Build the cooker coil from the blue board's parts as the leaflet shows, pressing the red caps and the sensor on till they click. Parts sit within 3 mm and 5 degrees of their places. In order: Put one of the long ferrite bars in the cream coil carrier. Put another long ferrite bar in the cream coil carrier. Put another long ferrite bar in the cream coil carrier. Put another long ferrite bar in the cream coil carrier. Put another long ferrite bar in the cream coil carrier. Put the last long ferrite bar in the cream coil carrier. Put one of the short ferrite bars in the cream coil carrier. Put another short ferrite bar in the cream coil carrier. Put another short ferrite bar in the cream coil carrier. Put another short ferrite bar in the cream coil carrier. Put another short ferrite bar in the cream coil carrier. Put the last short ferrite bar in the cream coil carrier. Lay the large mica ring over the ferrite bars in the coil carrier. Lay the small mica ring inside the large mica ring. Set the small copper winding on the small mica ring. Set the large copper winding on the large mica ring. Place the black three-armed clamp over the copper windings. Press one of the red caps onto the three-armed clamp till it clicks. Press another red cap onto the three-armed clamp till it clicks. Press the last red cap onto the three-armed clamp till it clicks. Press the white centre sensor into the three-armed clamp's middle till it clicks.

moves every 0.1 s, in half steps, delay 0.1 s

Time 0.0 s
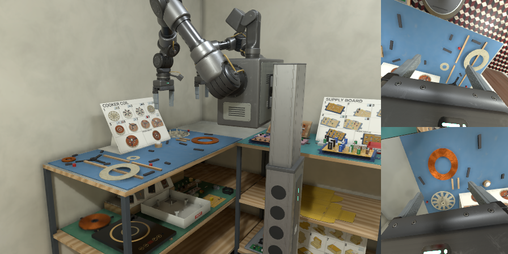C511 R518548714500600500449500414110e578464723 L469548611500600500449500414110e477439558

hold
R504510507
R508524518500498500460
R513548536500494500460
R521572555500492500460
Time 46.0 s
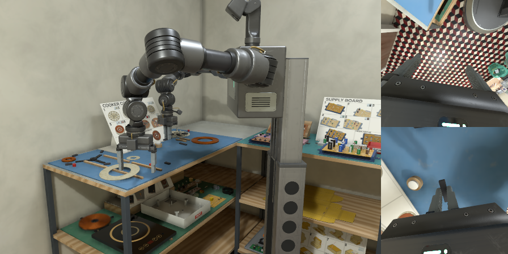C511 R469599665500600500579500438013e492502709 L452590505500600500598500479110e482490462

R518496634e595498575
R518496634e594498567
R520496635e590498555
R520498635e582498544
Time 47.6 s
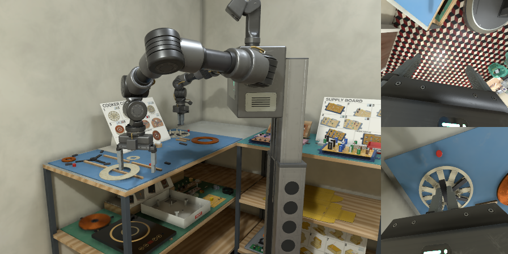C511 R484600769500600500579500438013e528504733 L452590505500600500598500479110e482490462

R499518503
R499510498
hold
R499502498
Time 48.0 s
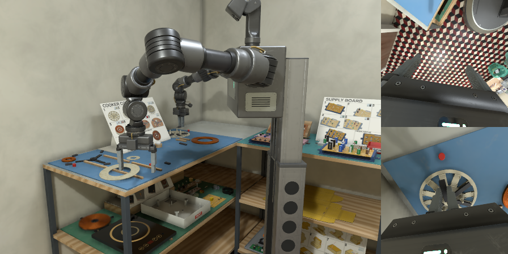C511 R484604770500600500579500438013e526509732 L452590505500600500598500479110e482490462

hold
hold
R500500500
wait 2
R501516502
R502532503
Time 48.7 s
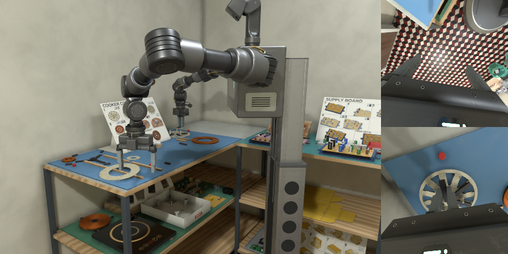C511 R484605770500600500579500438013e525509732 L452590505500600500598500479110e482490462

R501538502
R500534500
R500524500
R502516499
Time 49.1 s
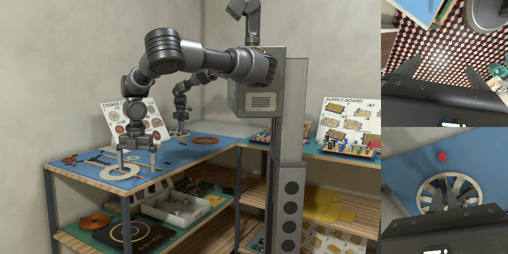C511 R484612770501600500579500438013e523513731 L452590505500600500598500479110e482490462

R499508498
R500506500
hold
hold
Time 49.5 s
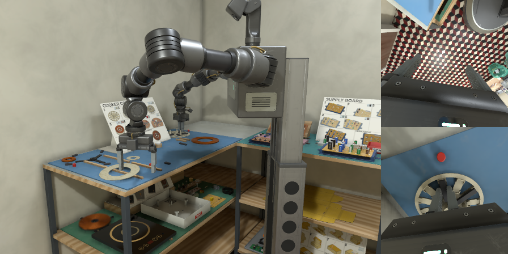C511 R484613770500600500579500438013e522515730 L452590505500600500598500479110e482490462

R500500500
hold
hold
hold
R500500500500500500510
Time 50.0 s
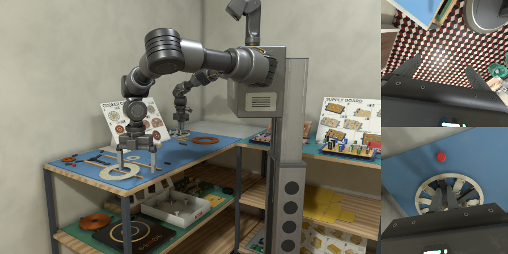C511 R484613770500600500579500438013e523514730 L452590505500600500598500479110e482490462

R500502500500500500506
hold
R498502501
R500500500
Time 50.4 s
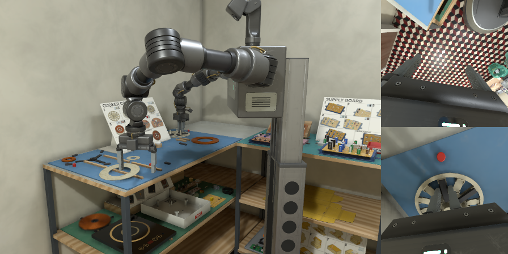C511 R484613770500600500579500438019e523514730 L452590505500600500598500479110e482490462

R500484500
R499464498500500500513
R502448471502488499500
R507444434503474498500
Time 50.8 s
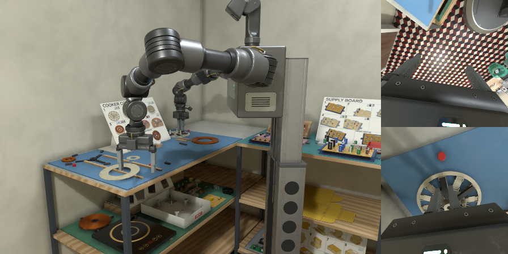C511 R484607768501600500580500440019e526510732 L452590505500600500598500479110e482490462

R510458398505456497500
R511478380507440496500
R509494369509428495500
R507498365510422497500
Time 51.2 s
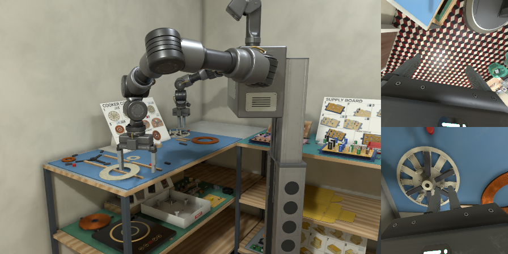C511 R485601749501600506595501469019e537505736 L453590505500600500598500479110e482490462

R507498365511420499500
R508496367510420501500e485494497
R509498364510420501500e467492493
R506498364508422502500
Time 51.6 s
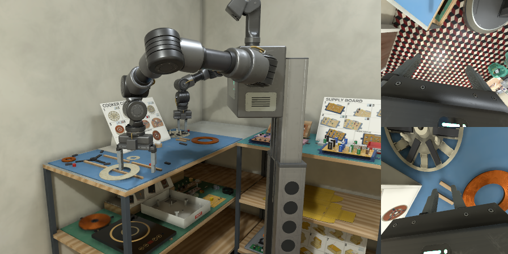C511 R487601718495599514595500531032e536504736 L452590505500600500598500479110e482489462

R506502366508430502500
R504506376506440503500
R501520412504460503500
R498534455501480502500
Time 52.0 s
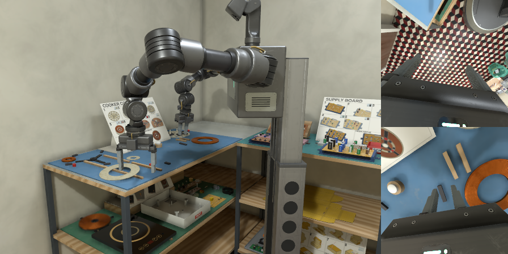C511 R488602694486598516574499568032e522506731 L452590505500600500598500479110e482489462

R497534486498494501500
R499520498
R501508502
R500502500
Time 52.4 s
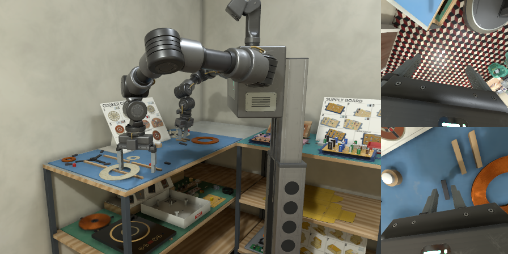C511 R487607692485598515572500570032e520508730 L452590506500600500598500479110e482489462

R500500500500500500500
hold
hold
R495512503
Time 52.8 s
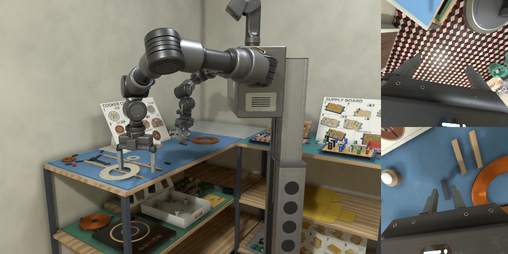C511 R487607692485598515572500570032e520508730 L452590505500600500598500479110e482490462

R490524506500498500500
R492528507e493506495
R497524502
R500518500
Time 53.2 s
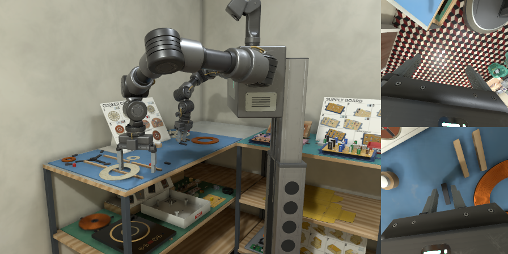C511 R486612693485598515571500570032e519510729 L452590505500600500598500479110e482489462

R502514499
R500508500
R500506500500500500476
hold
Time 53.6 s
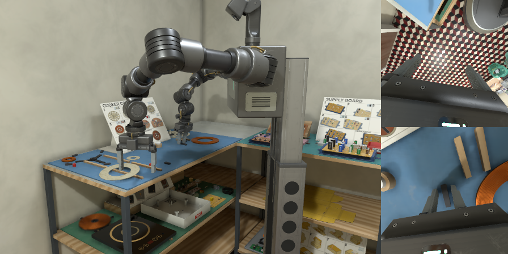C511 R486614693485598515571500571028e519511729 L452590505500600500598500479110e482489462

hold
hold
R502494499
R503476496
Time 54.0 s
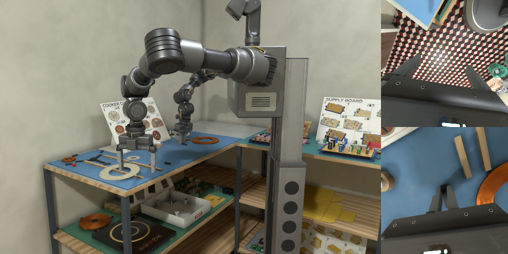C511 R486614693485598515571500570013e519511729 L452590505500600500598500479110e482489462

R504454500
R500438532500506500500
R492434571500512500500
R480454607500516500500
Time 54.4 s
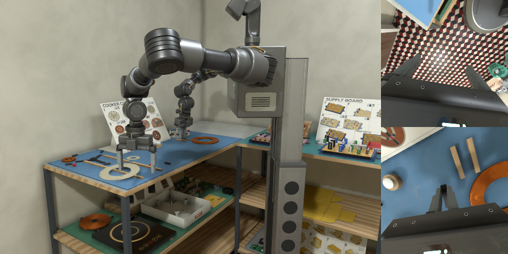C511 R486605697485598515573500569013e522507731 L452590505500600500598500479110e482489462

R475478631500518500500
R469492638500518500500
R466492640502520499500
R465492639502522499500
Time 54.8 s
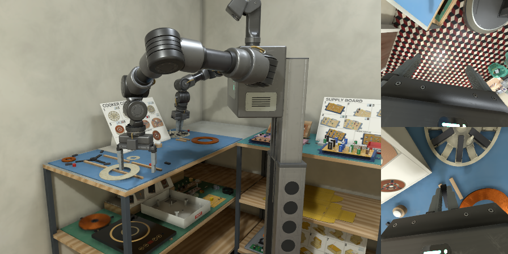C511 R480600727489598516582500557013e538505736 L452590506500600500598500479110e482489462

R467492638503522501500e491494500
R468492639503520501500e478490494
R466492640503520501500
R468498632503518501500
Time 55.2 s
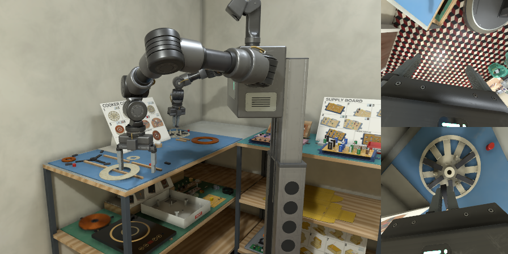C511 R473598756491598518590500544013e533504735 L452590505500600500598500479110e482490462

R469504620503514501500
R477516586503510501500
R486528549
R495528519
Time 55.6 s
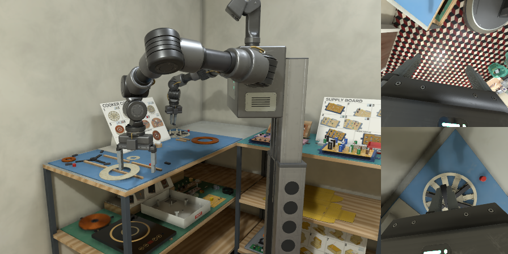C511 R469601774492598519593500537013e521508730 L452590505500600500598500479110e482490462

R498518505
R500510500500500500500
R500506500
hold
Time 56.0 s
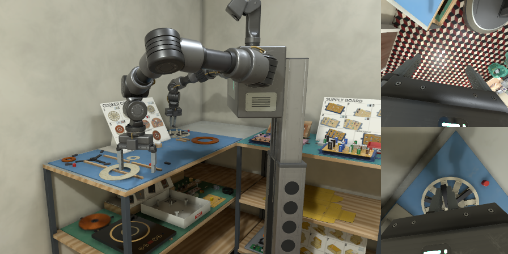C511 R469604775492598519593500537013e520510730 L452590505500600500598500479110e482490462

hold
hold
R500518500
R500534500
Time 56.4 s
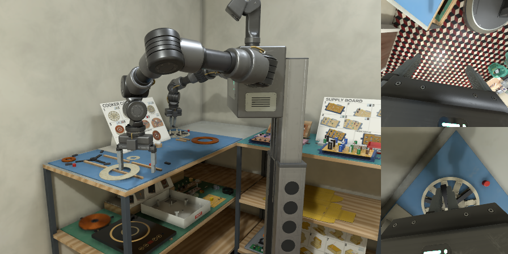C511 R468605775492598519593500537013e519510729 L452590505500600500598500479110e482490462

R499538498
R497532499
R500524500
R502516499
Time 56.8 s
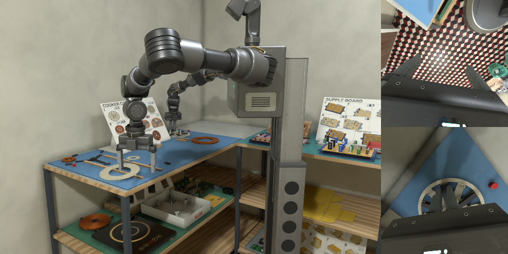C511 R468612775492598519593500537013e517515727 L452590505500600500598500479110e482490462

R502508499
R500504500
hold
hold
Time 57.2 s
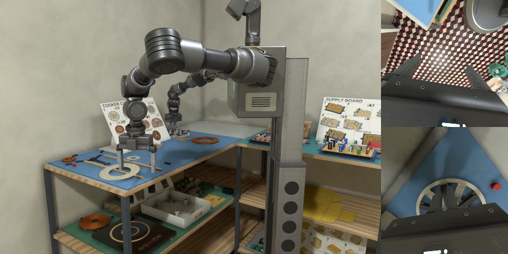C511 R468613775492598519593500537013e517516727 L452590505500600500598500479110e482490462

R500500500
hold
hold
R500500500500500500510
R500500500500500500506
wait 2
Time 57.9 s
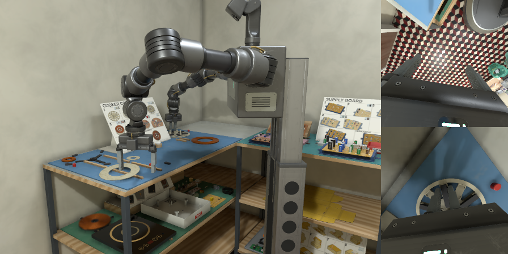C511 R468613775492598519593500537020e516516727 L452590505500600500598500479110e482490462

R500486500
R500464500
R506448478500496500513
R514444439501488502500
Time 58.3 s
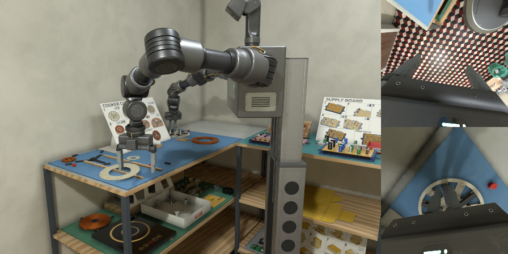C511 R468608774492598519592500538019e520511729 L452590505500600500598500479110e482490462

R521446401504478503500
R521456378505472502500
R515468366506472503500
R504478363505472504500
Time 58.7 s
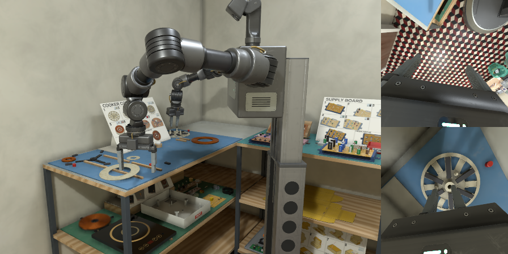C511 R472598751487597522584500554032e536505736 L453590505500600500598500479110e482490462

R491486361505474504500
R481492359507474505500
R474496359508476507500
R468500360508476507500e421500473
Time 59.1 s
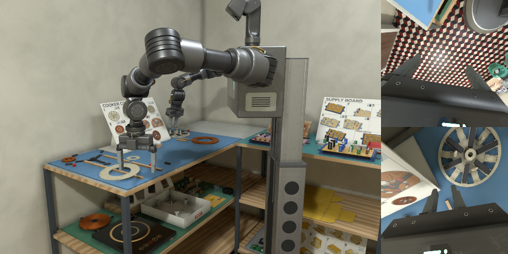C511 R469596723478595524573500568032e531505735 L452590505500600500598500479110e482490462

R464502362508476510500e407498460
R467504363509474511500e394496449
R468506364511474515500e387504437 Le500504500
R468506364511476516500
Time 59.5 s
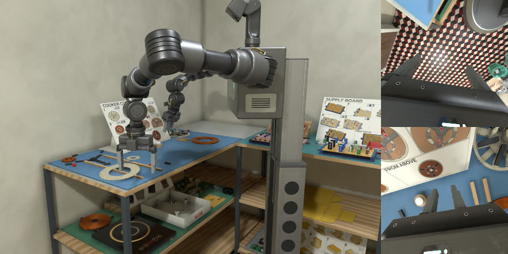C511 R462597695466591526560500580032e510505725 L452590505500600500598500479110e482490462

R468514360509478516500e372514397
R469522362507478512500e366508371
R467518367506482510500e378498355 Le501500497
R468516373505484509500e395496348
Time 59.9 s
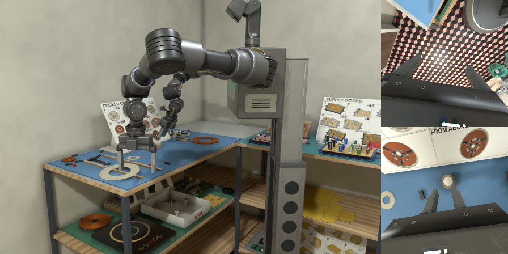C511 R455600667454585525548500588032e484506700 L452590505500600500598500479110e482490462

R471520399504488507500e426498372 Le499494498
R476532445503492505500e465514428
R478524480
R490522499
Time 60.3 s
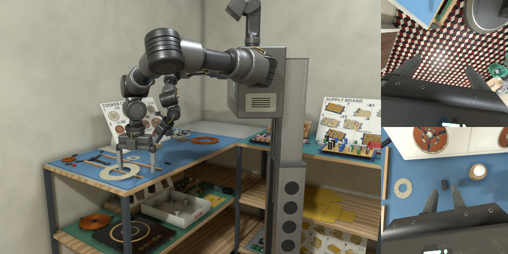C511 R450605652449583524542500591032e474508682 L452590505500600500598500479110e482489462

R495510503
hold
hold
hold
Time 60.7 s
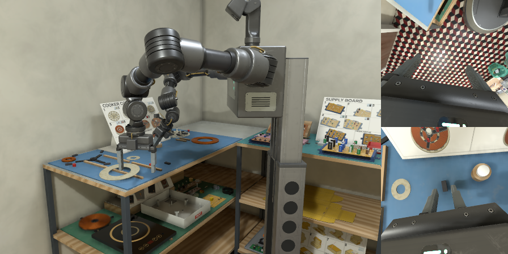C511 R449606653449583523542500591032e475509683 L452590505500600500598500479110e482489462

hold
R482514508500502500500
R467524511
R474528510
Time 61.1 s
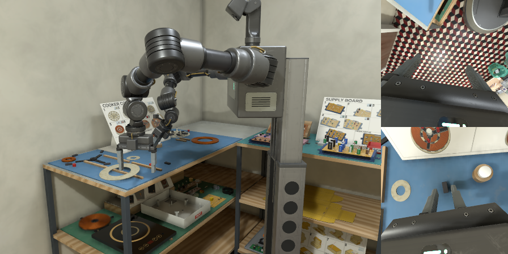C511 R447608654449583524543500590032e475509683 L452590505500600500598500479110e482489462

R490524506e510526513
R498520501e509528511
R502514499e509526511
R502508499
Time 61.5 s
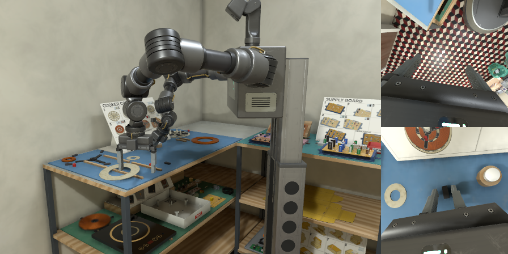C511 R444613654449583524543500590032e477516686 L452590505500600500598500479110e482490462

hold
R500502500
R500500500500500500476
hold
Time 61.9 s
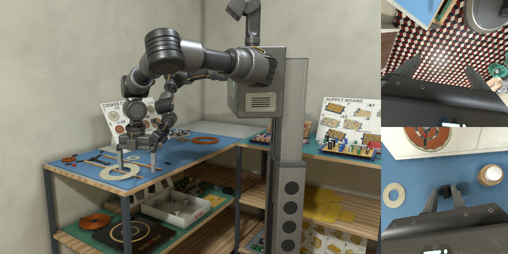C511 R444614654449583524543500590032e477517687 L452590505500600500598500479110e482490462

hold
hold
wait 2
R502496499
R512480493
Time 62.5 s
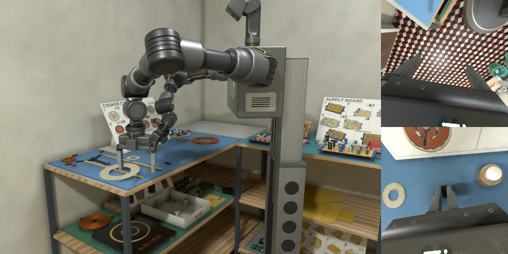C511 R444614654449583524543500590013e477516687 L452590505500600500598500479110e482490462

R519460485
R503440464500492500500
R475432443502482499500
R440452433502476499500
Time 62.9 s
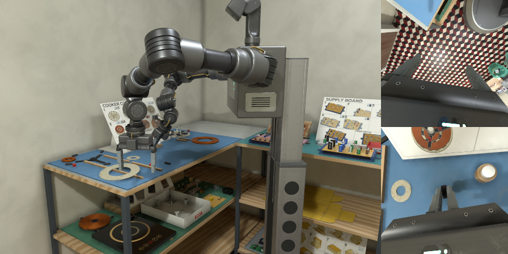C511 R446605649448583522539500592013e475510683 L452590505500600500598500479110e482490462

R418480438500476500500
R424494453498480501500e496494489
R448498472498486501500
R476498486
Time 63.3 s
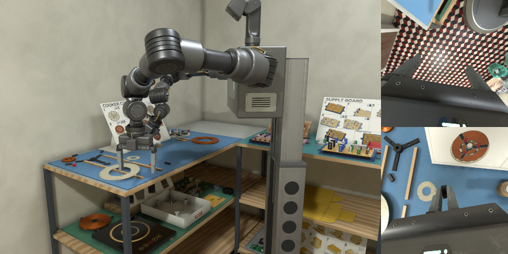C511 R431600638446583514525500597013e473507679 L452590505500600500598500479110e482490462

R494498494
hold
R500500500
hold
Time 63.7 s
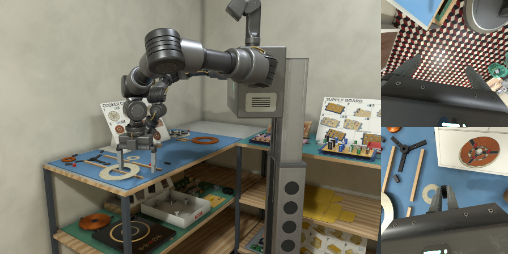C511 R429600637445583513523500597013e473507679 L452590505500600500598500479110e482490462

hold
hold
B500500495
B500500487
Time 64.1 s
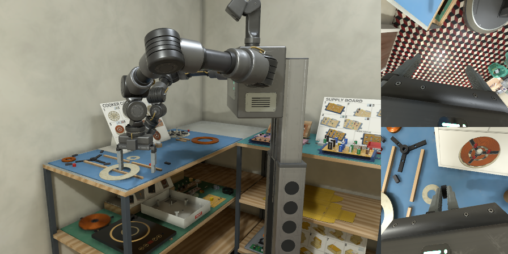C511 R429600637445583513523500597013e473507680 L452590505500600500598500479110e482490462

B500500477
B500500468
R500500504 L500500504 B500500459
B500500451
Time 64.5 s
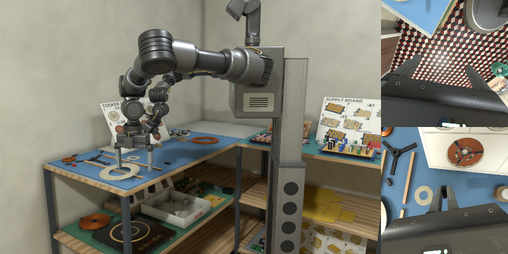C511 R433600646446583517529500596013e479507686 L448590513500600500596500473110e475490468

L499498503 B500500443
R501500502 B500500436
B500500432
L501500502 B500500427
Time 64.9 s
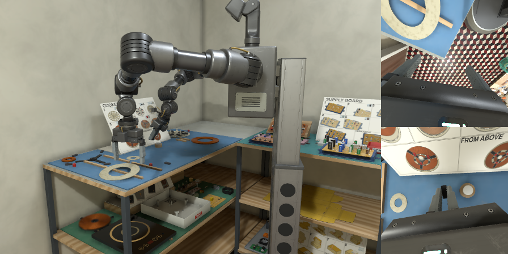C511 R449600673451583526547500588013e505507705 L437590540500600500589500455110e453490494

R503500501 B500500424
B500500421
R503498501 B500500419
B500500418
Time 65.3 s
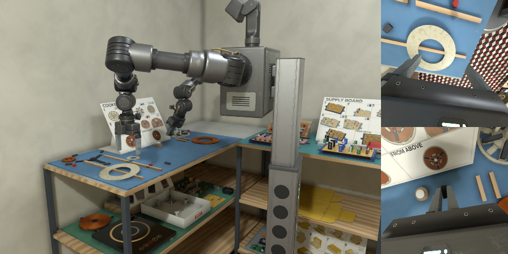C511 R474600700458583537566500575013e537507719 L432590573500600500576500435110e436490525

B500500418
B500500421
B500500423
B500500428
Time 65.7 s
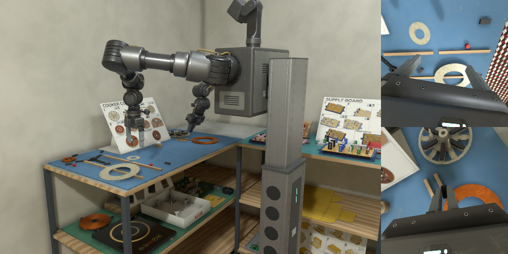C511 R503600720467583545581500559013e564507724 L434590605500600500561500420110e429490553

B500500433
R499500498 B500500439
B500500445
B500500453
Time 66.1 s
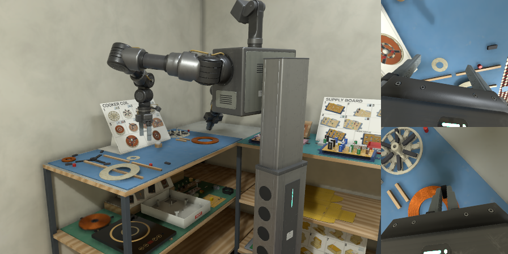C511 R533600732477583551591500541013e593507724 L443590634500600500543500410110e427490583

B500500461
R497498499 B500500470
L498500497 B500500479
B500500489
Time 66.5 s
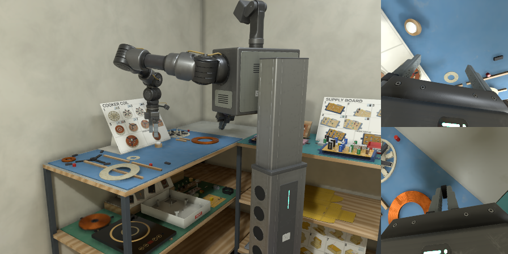C511 R553600737484583554596500529013e613507720 L451590651500600500531500405110e429490604

R496500497 L498500497
hold
hold
hold
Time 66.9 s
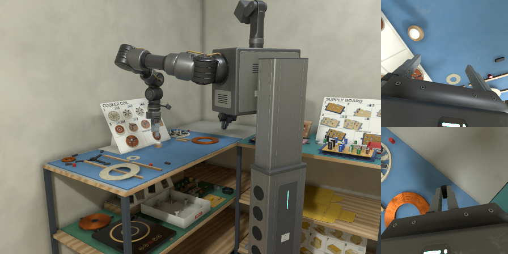C511 R555600737484583554596500528013e613508720 L452590652500600500530500405110e429490605

hold
R477498504500494500500 L484496493502488495500
R446496510500488500500 L464494485503474489460
R406494516500478500500 L435498474510456481460
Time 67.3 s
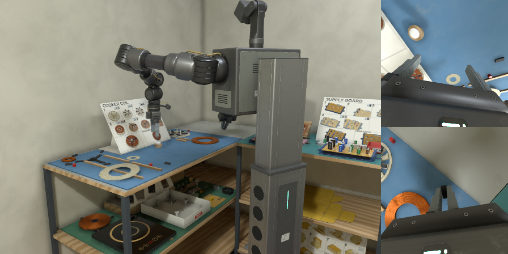C511 R552600738483583553595500530013e610508720 L450589651502600501535500406110e426490600

R376492521500470500500 L414506465514442476460
R360492523500462500500 L400510455517430477500
R353490524501458502500e424496478 L394508454519424480460
R354490526501456502500 L389506449516422487460
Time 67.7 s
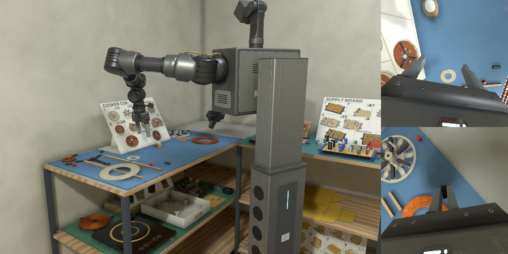C511 R526599742472583548586500550013e597508716 L432591644514598514571500429075e419496575

R356490525501456502500 L387508449514422492460
R360496523500460500500 L379512464521426493465
R372502521501466502500 L371518487528434493500
R408516515501476502500 L363518510534446495500e499528466
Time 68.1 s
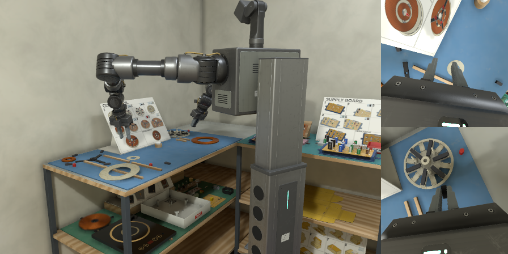C511 R497598747460583538568500573013e576512706 L408593636508594534597500476022e418503556

R449528510501488502500 L368520526533456498500
R481528506 L386528538528466501500
R497520504500498500500 L412538547520476503500
R503510501 L448546547511486503500
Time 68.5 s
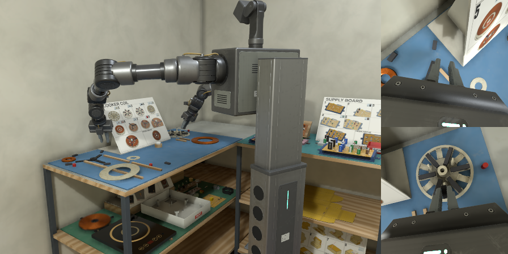C511 R487602749456583535562500578013e569519700 L382598641498584554600499506021e418510560

R503506501 L480546538
R500502500 L498532526
L503516514
R502500499
